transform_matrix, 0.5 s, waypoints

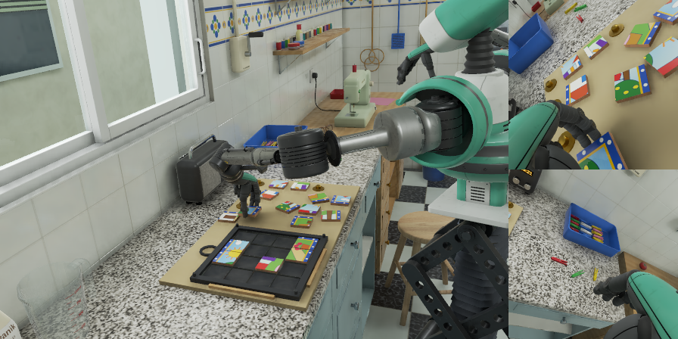R 296 -280 332, 0 -1 -100, 100 0 0, 96, tips 15 -12 123, 21 106 124, 4 106 125, -13 107 122, -28 104 102. L 536 292 48, 0 0 -100, -35 94 0, 51, tips 15 -12 125, 24 -78 125, 6 -78 125, -10 -40 61, -21 -40 55. Base. Camera -341 1153 638, 66 -67 -36, -73 -68 -8
right matrix: 0.000 1.000 -0.002 0.296 1.000 0.000 -0.005 -0.280 -0.005 -0.002 -1.000 0.332; gripper: 0.096; thumb: 0.015 -0.012 0.123; index: 0.021 0.106 0.124; middle: 0.004 0.106 0.125; ring: -0.013 0.107 0.122; little: -0.028 0.104 0.102
left matrix: -0.937 -0.349 -0.003 0.536 -0.349 0.937 0.001 0.292 0.002 0.002 -1.000 0.048; gripper: 0.051; thumb: 0.015 -0.012 0.125; index: 0.024 -0.078 0.125; middle: 0.006 -0.078 0.125; ring: -0.010 -0.040 0.061; little: -0.021 -0.040 0.055
base: 0.000 0.000 0.000

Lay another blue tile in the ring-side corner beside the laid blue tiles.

right matrix: 0.000 1.000 -0.001 0.295 1.000 0.000 -0.005 -0.280 -0.005 -0.001 -1.000 0.332
left matrix: -0.532 -0.847 0.003 0.508 -0.847 0.532 -0.005 0.347 0.003 -0.005 -1.000 0.071; gripper: 0.037; thumb: 0.016 -0.019 0.124; index: 0.024 -0.075 0.125; middle: 0.006 -0.074 0.124; ring: -0.010 -0.041 0.058; little: -0.021 -0.041 0.052
base: 0.000 0.000 -0.001
